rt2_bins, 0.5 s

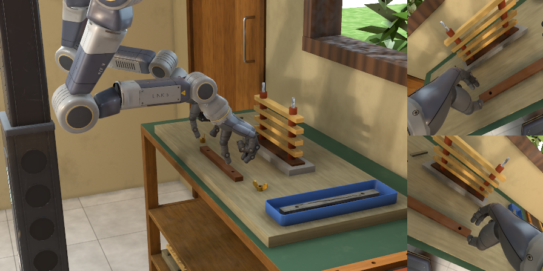R 387 -115 92, -2 7 -100, 100 -3 -2, 32, tips 15 23 124, 24 70 125, 7 70 125, -10 41 66, -21 39 60. L 393 116 90, -2 -7 -100, -100 3 2, 32, tips 15 -23 124, 24 -71 126, 6 -70 125, -10 -40 66, -22 -39 60. Base. Camera -256 -1491 675, 35 88 -32, 93 -38 -2

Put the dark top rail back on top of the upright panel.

0 128 128 96 128 128 130 169 128 128 128 128 128 128 128 128 128 128 128 128 128 128 128 126 129 97 128 130 130 168 128 128 128 128 128 128 128 128 128 128 128 128 128 128 128 128 128 128
